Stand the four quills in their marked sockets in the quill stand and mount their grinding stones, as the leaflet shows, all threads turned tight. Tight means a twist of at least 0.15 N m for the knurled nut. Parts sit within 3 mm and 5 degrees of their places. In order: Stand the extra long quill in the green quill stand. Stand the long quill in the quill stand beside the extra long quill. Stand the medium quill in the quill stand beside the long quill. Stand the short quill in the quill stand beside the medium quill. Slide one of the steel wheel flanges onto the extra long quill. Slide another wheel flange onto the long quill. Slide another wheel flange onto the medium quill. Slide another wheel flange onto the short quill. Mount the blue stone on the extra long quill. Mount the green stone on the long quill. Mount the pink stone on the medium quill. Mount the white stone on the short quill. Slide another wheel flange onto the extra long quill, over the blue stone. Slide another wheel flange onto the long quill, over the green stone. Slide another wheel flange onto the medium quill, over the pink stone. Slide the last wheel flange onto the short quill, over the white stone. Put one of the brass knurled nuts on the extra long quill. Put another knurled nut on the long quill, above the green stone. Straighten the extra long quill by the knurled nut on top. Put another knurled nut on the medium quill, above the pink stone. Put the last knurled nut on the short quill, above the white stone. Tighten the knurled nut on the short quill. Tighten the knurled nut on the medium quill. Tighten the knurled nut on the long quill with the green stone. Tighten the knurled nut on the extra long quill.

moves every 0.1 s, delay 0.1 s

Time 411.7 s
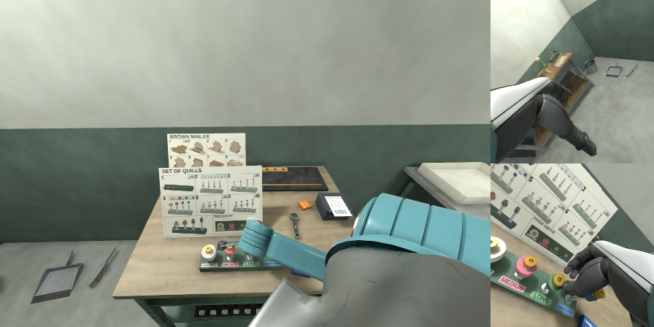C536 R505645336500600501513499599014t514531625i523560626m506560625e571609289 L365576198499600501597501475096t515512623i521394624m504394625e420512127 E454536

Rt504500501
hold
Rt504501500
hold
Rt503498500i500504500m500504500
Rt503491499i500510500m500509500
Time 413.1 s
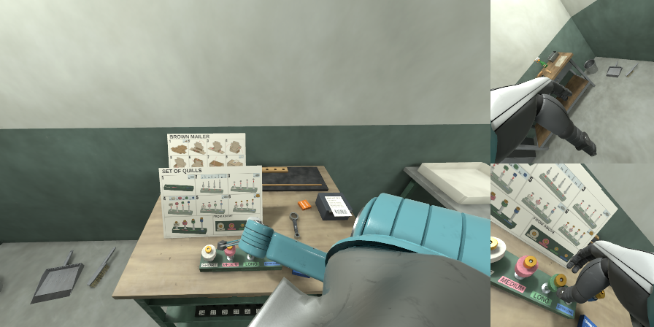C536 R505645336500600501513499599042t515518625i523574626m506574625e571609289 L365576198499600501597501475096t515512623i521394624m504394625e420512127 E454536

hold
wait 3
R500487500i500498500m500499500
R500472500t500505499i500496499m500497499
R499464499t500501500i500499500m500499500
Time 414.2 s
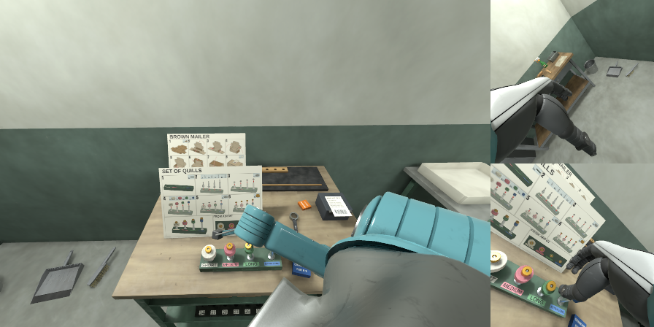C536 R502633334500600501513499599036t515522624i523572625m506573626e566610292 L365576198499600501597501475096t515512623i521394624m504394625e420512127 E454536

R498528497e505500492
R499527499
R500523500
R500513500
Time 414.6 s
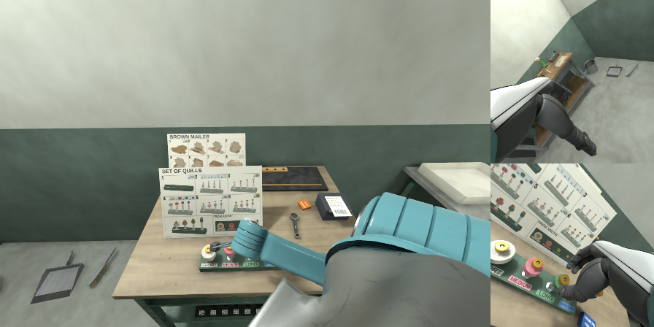C536 R502643333501600500513500599037t515521624i523573625m506573626e567610290 L365576198499600501597501475096t515512623i521394624m504394625e420512127 E454536

hold
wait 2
Rt500504500i500496500m500494499
hold
Ri500496500m500494499
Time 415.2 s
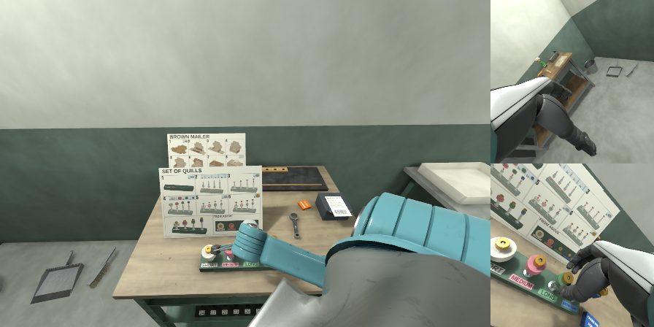C536 R502645333500600500513500599033t515523624i523571625m506570625e568610288 L365577198499600501597501475096t515512623i521394624m504394625e420512127 E454536

Rt500503500i500496500m500495500
Rt500503500i500496500
Ri500496500m500496500
R501500501t500503500i500495500m500495500
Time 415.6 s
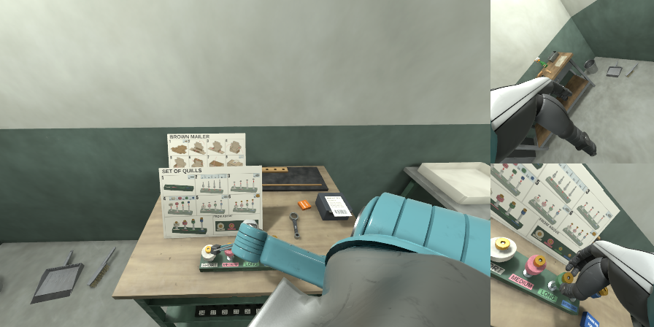C536 R502645333500600500513500599023t515526624i523566625m506564625e568610288 L365577198499600501597501475096t515512623i521394624m504394625e420512127 E454536

R503500503t500503500i500495500m500498500
R505500504t500503500i500495500m500501500
R505500504t500499500i500495500
R504500503t500499500i500499500m500499500
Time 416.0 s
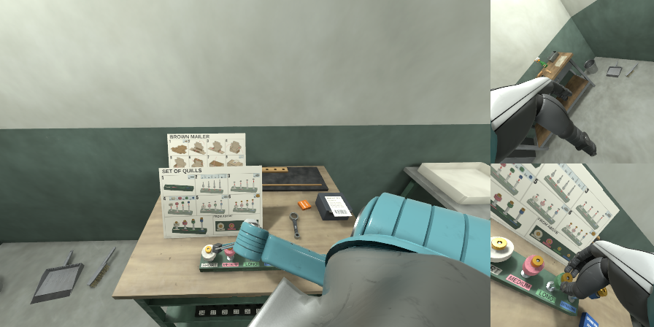C536 R503645335501600500513500599018t515529624i524560626m506562625e569610289 L365577198499600501597501475096t515512623i521394624m504394625e420512127 E454536

R504499503t500503499i500499499m500497499
R503500503t500504499
R502501502
R501502501t500503500
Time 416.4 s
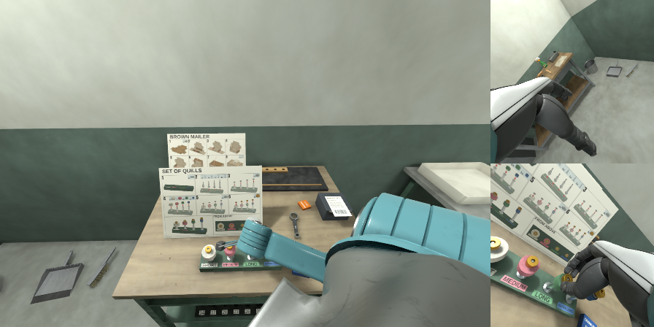C536 R505645336500600500513500599016t515529624i524559625m506562625e571609289 L365577198499600501597501475096t515512623i521394624m504394625e420512127 E454536

R501503500i500499500m500498499
hold
Rt500504500m500497500
Rt500504499
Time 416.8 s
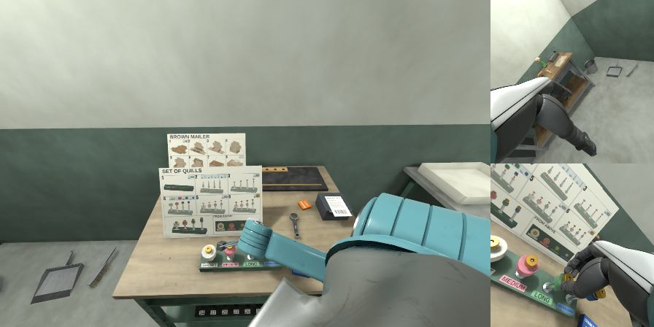C536 R505645336500600500513500599015t516530624i524558625m507561625e571609289 L365577198499600501597501475096t515512623i521394624m504394625e420512127 E454536

Rt500505498i500498499m500497499
Rt500506498m500496498
Rt500503499i500499500m500498499
R500501500500499501500t500501500i500500501m500500501
R499500500500496501500t500499500i500501500m500501500
R500500500500491500500t500498500i500502500m500502500
R500499500500483500500t500497501i500503500m500502500
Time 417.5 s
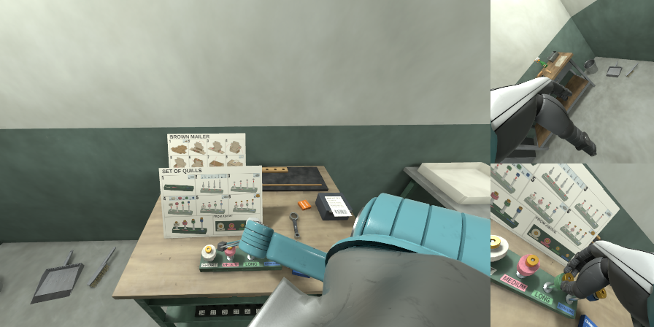C536 R505646336500600500508500600017t516529624i524559625m507562625e573608290 L365577198499600501597501475096t515512623i521394624m504394625e420512127 E454536

R500499500500470500500t500497500i500503500m500503500e533474520
R500499501500460500500t500499500i500502500
R500499500500456500500
R500499500499455501500
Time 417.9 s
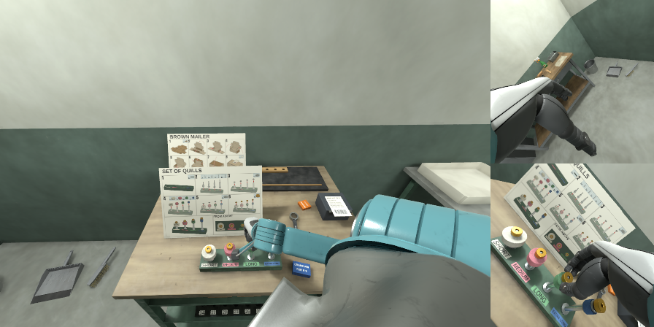C536 R505645336501600500463500593022t516527624i524563625m507565625e588594300 L365577198499600501597501475096t515512623i521394624m504394625e420512127 E454536

R500500500499454501500e524438546
R499500500499454501500
R499500499499454501500i500503500m500501500
R500499501500462501500
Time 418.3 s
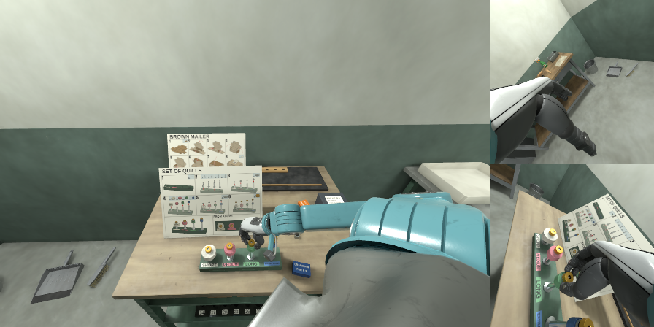C536 R505645335501600500413501549022t516527624i524563625m507565625e593568320 L365576198499600501597501475096t515512623i521394624m504394625e420511127 E454536

R501498503500480501500
hold
hold
R500500500500500500500
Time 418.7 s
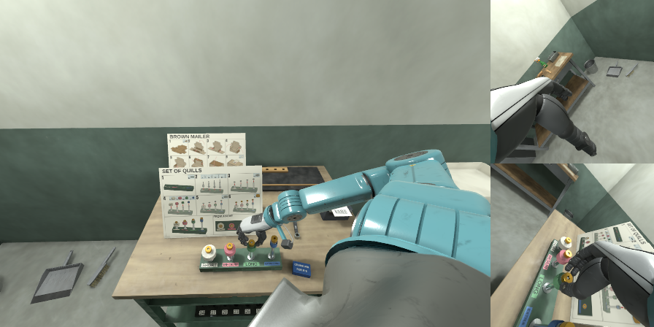C536 R505645336500600500403500525024t516527624i524566625m507566625e591561325 L365576198499600501597501475096t515512623i521394624m504394625e420511127 E454536

Rt500504500i500496500m500495500
hold
R500500500500501500500t499504500i500495500m500495500
R500500500500502500500t499504500i500495500m500495500
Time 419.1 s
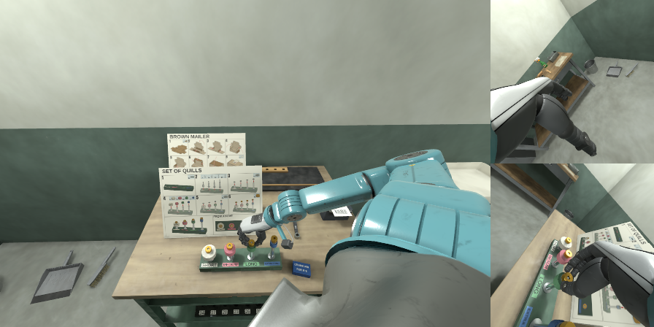C536 R505645336500600500403500525017t516530624i524562625m507562626e591562325 L365576198499600501597501475096t515512623i521394624m504394625e420511127 E454536

R500500500500506500500t500503499i499499499m500498499
R500501499500513500500t501513496i498495498m499494497
R500501500500519500500t503523491i498491496m499489494
R500500500500522500500t504526490i498488496m499487494
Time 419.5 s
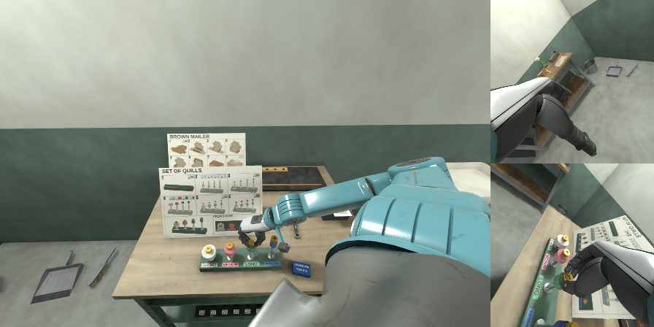C536 R505645336500600500409500541013t514532624i523560625m506561625e593567320 L365576198499600501597501475096t515512623i521394624m504394625e420511127 E454536

R500500501500521500500t505526490i498488496m499486494
R500499501500515500500
R500499501501510500500
R500500500501508500500t509525490
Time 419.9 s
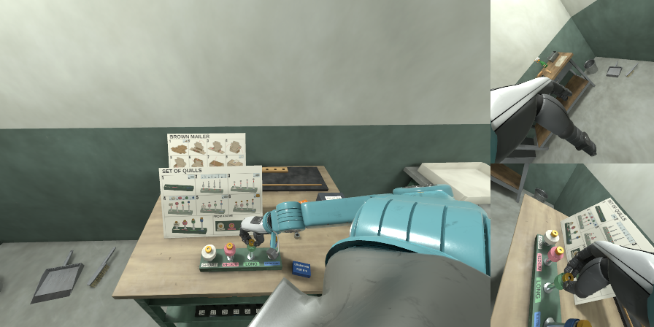C536 R505645336500600500421500561012t511533623i524559625m506561625e594576313 L365576198499600501597501475096t515512623i521394624m504394625e420511127 E454536

R500500500500498500500
hold
Rt511525490m499486493
hold
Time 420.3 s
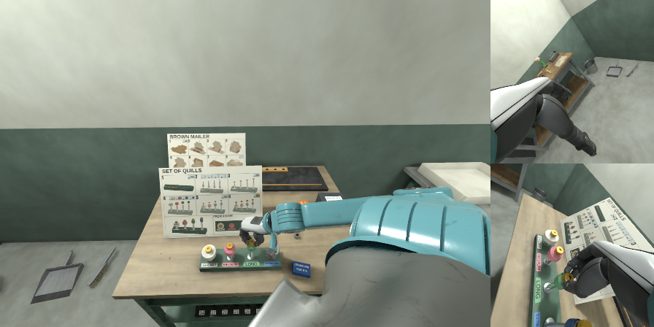C536 R505645336500600500420500560012t511533623i524559625m506561625e594575314 L365576198499600501597501475096t515512623i521394624m504394625e420511127 E454536

hold
R500500500500499500500t507517494i498492497m500491496
R500500500500497500500t502504499i500498499m501498499
Rt500499500i500501500m500501500
Rt500499500i500501500m500502500
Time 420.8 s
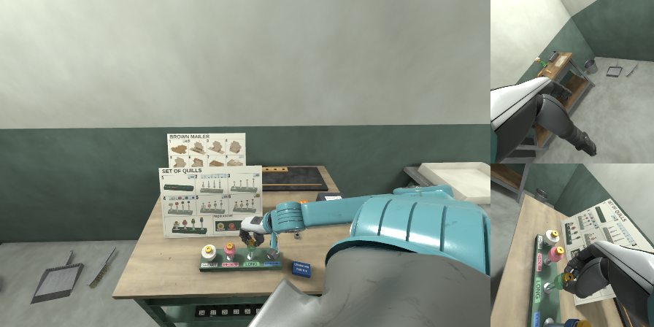C536 R505645336500600500418500557014t511532624i524560625m505561625e594574315 L365576198499600501597501475096t515512623i521394624m504394625e420511127 E454536

Rt500499500i500502500m500502500
Rt500498500i500502500m500502500
Rt501497500i500504500m500503500
Ri500503500
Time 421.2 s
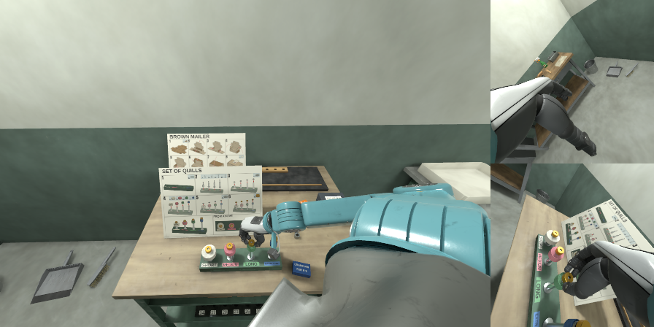C536 R505645336500600500418500557019t511529624i524562625m505564625e594574314 L365576198499600501597501475096t515512623i521394624m504394625e420511127 E454536

Rt502498500
Rt502497500i500503500m501503500
R500498500t502497501i500504501m501503500
R500495500t502498501
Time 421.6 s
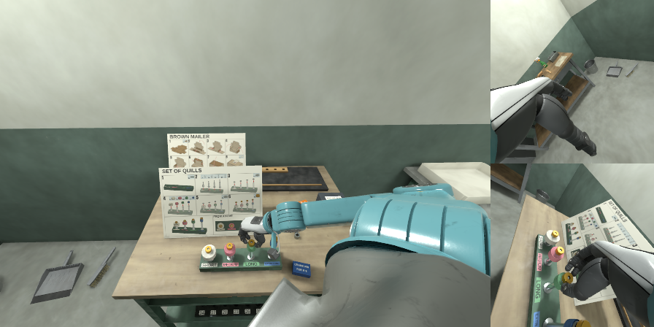C536 R505645336500600500418500557026t513526624i524566625m506567625e594574314 L365576198499600501597501475096t515512623i521394624m504394625e420511127 E454536

R500486501
R499477503
R493475512
R487478524
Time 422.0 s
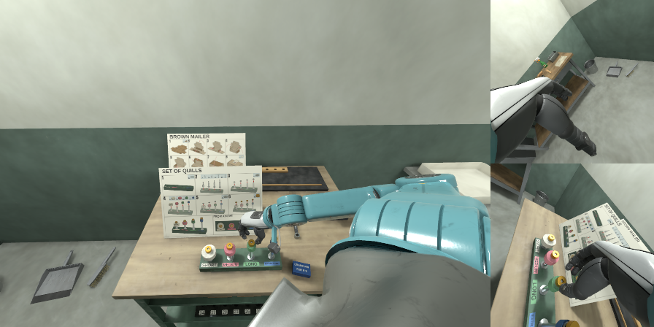C536 R503637338500600500418500557029t515525625i524569626m506569625e594568319 L365576198499600501597501475096t515512623i521394624m504394625e420511127 E454536

R483486533
R482495534
R485504526
R490509517500500500500
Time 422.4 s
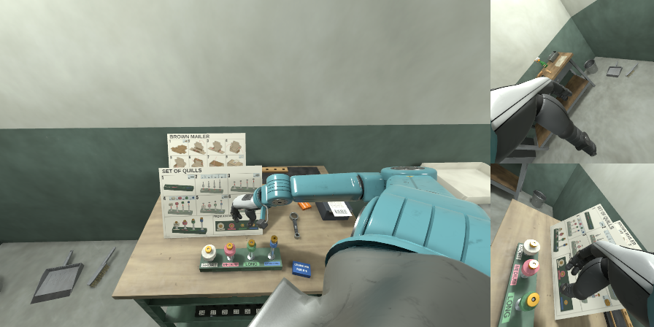C536 R497634351500600499418500557029t515525625i524569626m506569625e587571324 L365576198499600501597501475096t515512623i521394624m504394625e420511127 E454536

R495508508
hold
hold
hold
hold
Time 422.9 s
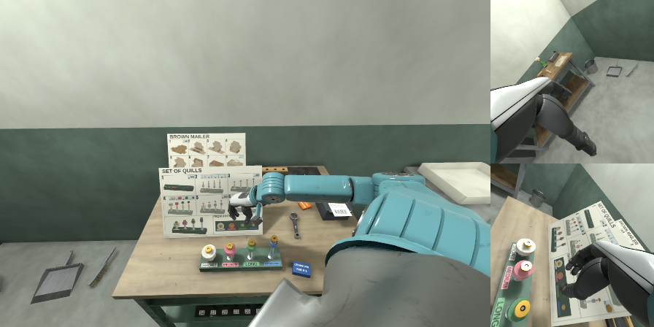C536 R495636353500600499418500557029t515525625i524569626m506569625e585574324 L365576198499600501597501475096t515512623i521394624m504394625e420511127 E454536

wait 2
B499499500
B497497499
B496496499
B496495499
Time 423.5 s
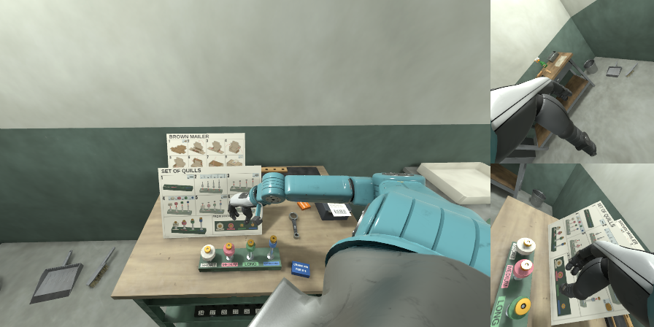C536 R495636353500600500418500557029t515525625i524569626m506569625e585574324 L365576198499600501597501475096t515512623i521394624m504394625e420511127 E454536

B495495499
B495494499
B494494499
B494493499
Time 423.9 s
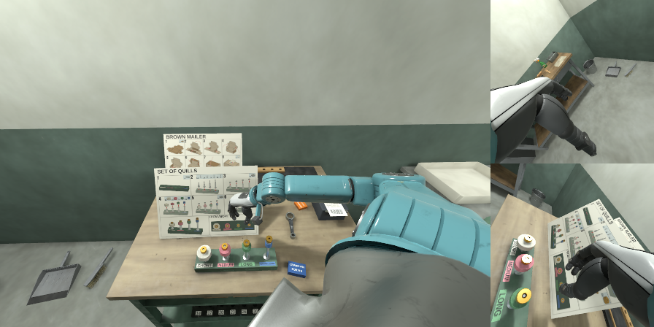C536 R495636353500600500418500557029t515525625i524569626m506569625e585574324 L365576198499600501597501475096t515512623i521394624m504394625e420511127 E454536

B493493498
B493492498
B493492498
B493493499
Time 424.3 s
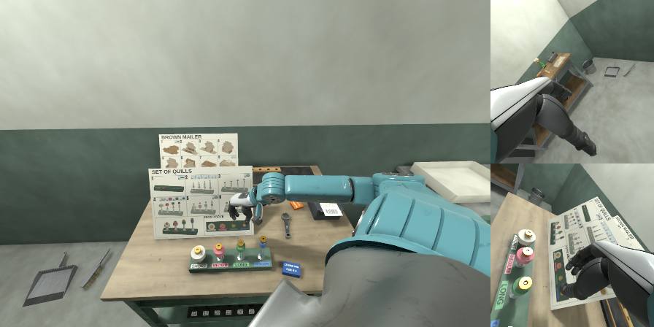C536 R495636353500600500418500557029t515525625i524569626m506569625e585574324 L365576198499600501597501475096t515512623i521394624m504394625e420512127 E454536

B494494499
B494494499
B495494499
B495494499
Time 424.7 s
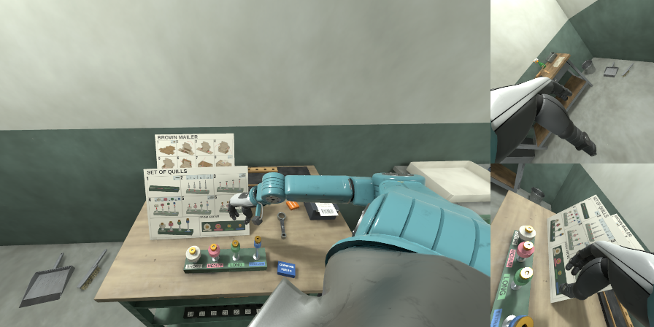C536 R495636353500600500418500557029t515525625i524569626m506569625e585574324 L365576198499600501597501475096t515512623i521394624m504394625e420512127 E454536

B496495499
B497497499
B498498499
hold
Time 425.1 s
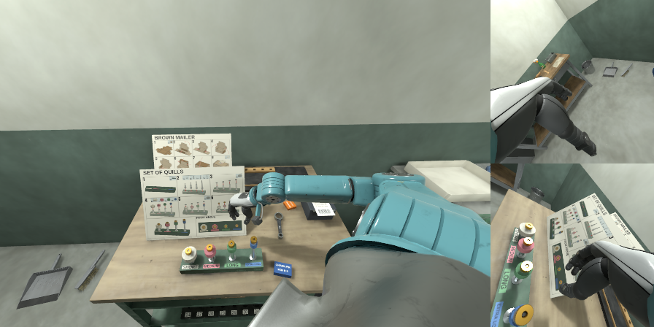C536 R495636353500600500418500557029t515525625i524569626m506569625e585574324 L365576198499600501597501475096t515512623i521394624m504394625e420511127 E454536

hold
hold
hold
hold
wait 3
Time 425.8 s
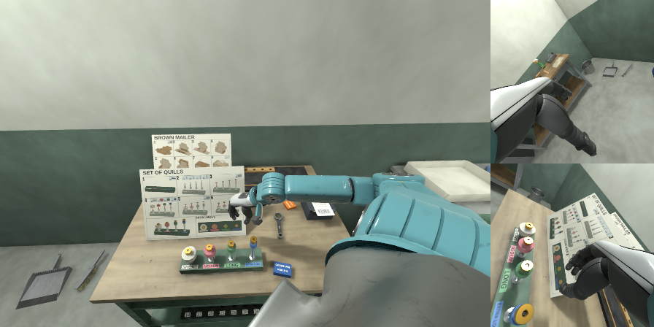C536 R495636353500600500418500557029t515525625i524569626m506569625e585574324 L365576198499600501597501475096t515512623i521394624m504394625e420511127 E454536

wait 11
R502494496500489500500
R505488492500476500500
R508489488500469500500
R510492486500467500500
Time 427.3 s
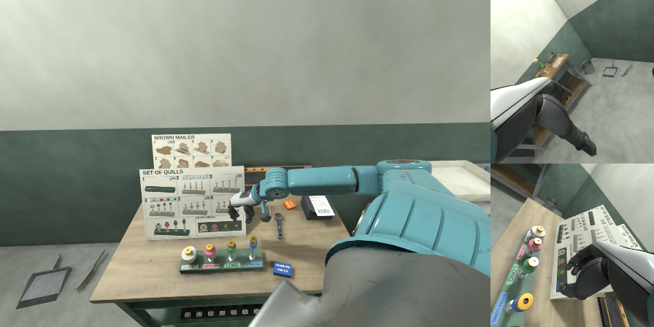C536 R497633350500600500405500532029t515525625i524569626m506569625e587563328 L365576198499600501597501475096t515512623i521394624m504394625e420511127 E454536

R510495484500467500500
R510496484500466500500
R511497484499466500500
R511498484499466500500
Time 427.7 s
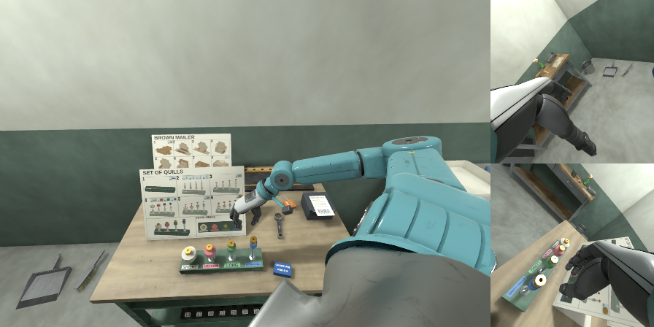C536 R501631344501600501401501490029t515525625i524569626m506569625e588556330 L365576198499600501597501475096t515512623i521394624m504394625e420511127 E454536

R510500483500466501500
R509502484500467501500
R507508488500472500500
R505513493500479499500
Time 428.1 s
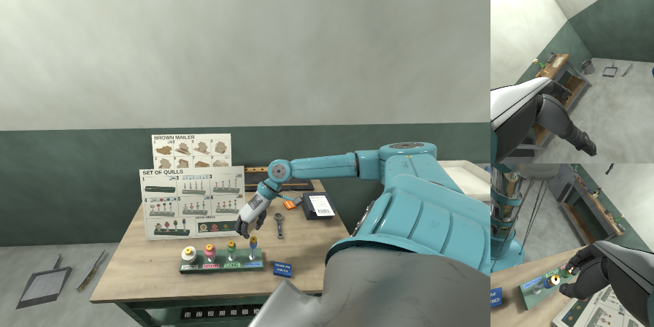C536 R505632337499600500419500441029t515525625i524569626m506569625e586561329 L365576198499600501597501475096t515512623i521394624m504394625e420511127 E454536

R502510496500489499500
hold
R500500500500500500500
hold
hold
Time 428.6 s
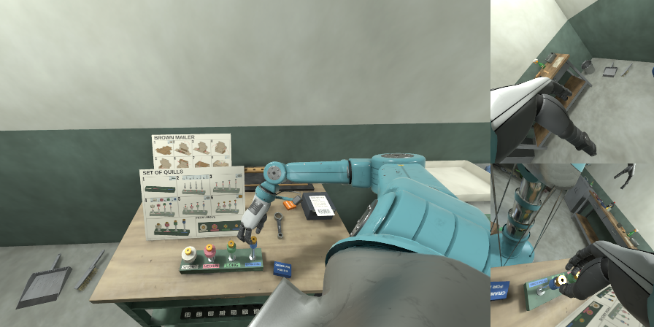C536 R506634336500600500425500434029t515525625i524569626m506569625e584565329 L365576198499600501597501475096t515512623i521394624m504394625e420511127 E454536

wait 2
R501501500
hold
R501500501
hold
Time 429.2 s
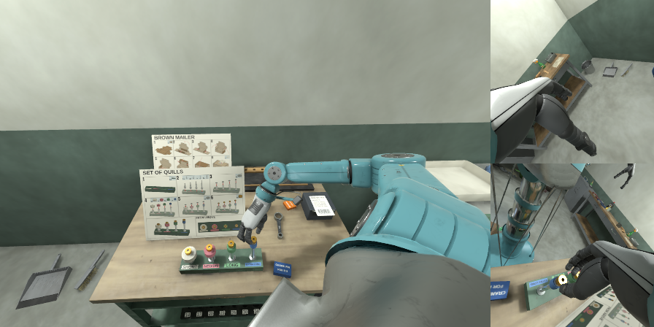C536 R506635336500600500425500434029t515525625i524569626m506569625e584565329 L365576198499600501597501475096t515512623i521394624m504394625e420511127 E454536

hold
hold
R500506499t501503500i499497500m500499500
R500511498t501508499i499495499m500497499
R500512498t500503500i500497500m500498500
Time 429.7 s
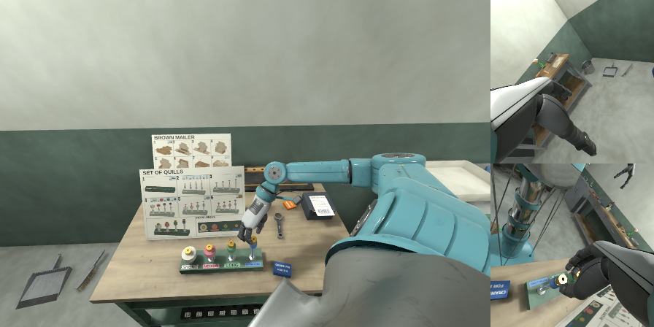C536 R506636336500600500425500434026t515526625i524567626m506568625e584566329 L365576198499600501597501475096t515512623i521394624m504394625e420511127 E454536

R500510499t500505499i500497499m500498499
R500506500t500498500i500501500m500499500
Ri500501500
hold
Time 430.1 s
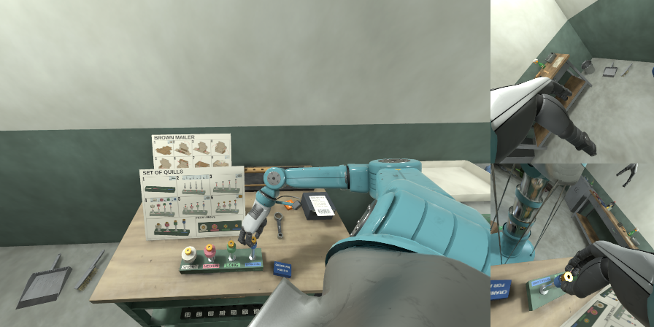C536 R506640336500600500425500434021t515530624i524565625m506566625e584568328 L365576198499600501597501475096t515512623i521394624m504394625e420511127 E454536

hold
hold
Rt500505500i500495500m500496500
R500500500500501500500
R500500500500503500500m500496500
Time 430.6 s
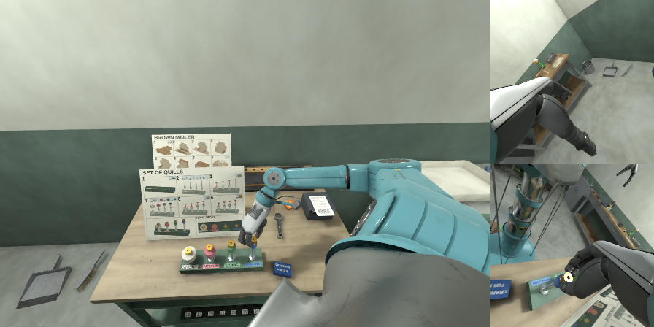C536 R506640336500600500425500434017t515531624i524562626m506563625e584568328 L365576198499600501597501475096t515512623i521394624m504394625e420511127 E454536

R500500500500507500500t500504499i500498499m500499500
R500501500500524500500t501511497i499495498m500497498
R501501501500541499500t502517494i499492497m500494497
R501500500500540500500
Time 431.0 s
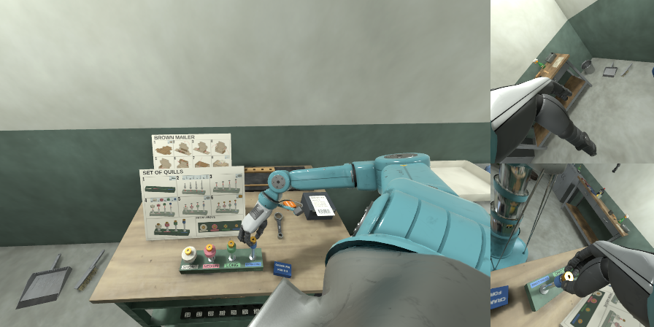C536 R506640336501600500411501454015t514532624i524562625m506562624e586564328 L365576198499600501597501475096t515512623i521394624m504394625e420511127 E454536

R500500499500531501500t503516494i498491497m500493497
R499500500500525501500t504516495
R500499499500524500500
R500499498499525500500t503513496i499492498m499494498e505501495
